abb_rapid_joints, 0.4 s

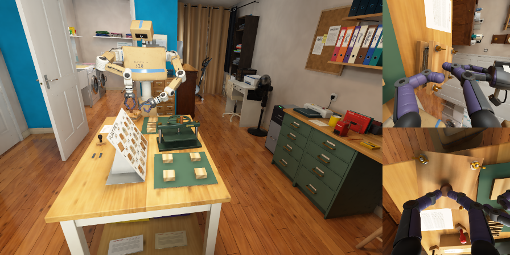R joints 83 22 -110 107 -70 -13 104, 316 -181 908, -1 0 -100, 34 94 0, 10, tips 0 -17 144, 0 10 144. L joints 60 9 -110 63 -4 25 -125, 372 -101 913, -5 -90 -43, -4 -43 90, 0, tips 0 0 146, 0 -11 108. Torso joints 619. Base. Camera 1986 -213 1464, -85 32 -41, 33 94 5
T_ROB_R: MoveAbsJ [82.5,22.2,-109.7,107.0,-70.3,-13.1,103.7], vmax, fine, tool0;
T_ROB_R: g_MoveTo 10.0;
T_ROB_R: Set_thumb [0.0,-16.7,144.3];
T_ROB_R: Set_index [0.0,9.9,143.8];
T_ROB_L: MoveAbsJ [60.1,8.6,-110.0,63.0,-4.0,24.9,-125.1], vmax, fine, tool0;
T_ROB_L: g_MoveTo 0.0;
T_ROB_L: Set_thumb [0.0,-0.1,145.7];
T_ROB_L: Set_index [0.0,-10.7,108.2];
Set_torso [618.8];
Set_base [0.0,0.0,0.0];

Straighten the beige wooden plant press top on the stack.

T_ROB_R: MoveAbsJ [81.0,22.1,-110.4,105.2,-69.0,-14.2,102.0], vmax, fine, tool0;
T_ROB_R: g_MoveTo 20.5;
T_ROB_R: Set_thumb [0.0,-18.3,145.7];
T_ROB_R: Set_index [0.0,19.1,147.4];
T_ROB_L: MoveAbsJ [60.1,8.5,-110.0,62.8,-4.1,25.1,-125.1], vmax, fine, tool0;
T_ROB_L: Set_thumb [0.0,0.0,145.7];
T_ROB_L: Set_index [0.0,-11.1,108.9];
Set_base [0.1,0.1,0.0];
